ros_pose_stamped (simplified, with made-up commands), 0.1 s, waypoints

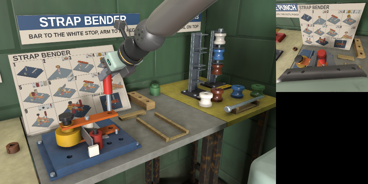R 524 370 224, 78 20 -59, 26 -97 0, 27. Camera -101 646 404, 80 -50 -33, -54 -84 -2
pose: {position: {x: 0.5243, y: 0.3701, z: 0.2235}, orientation: {x: -0.885, y: -0.116, z: -0.448, w: 0.056}}
gripper: {position: 0.0270}

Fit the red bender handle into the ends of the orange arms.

pose: {position: {x: 0.5221, y: 0.3706, z: 0.2146}, orientation: {x: -0.885, y: -0.116, z: -0.448, w: 0.056}}
gripper: {position: 0.0222}
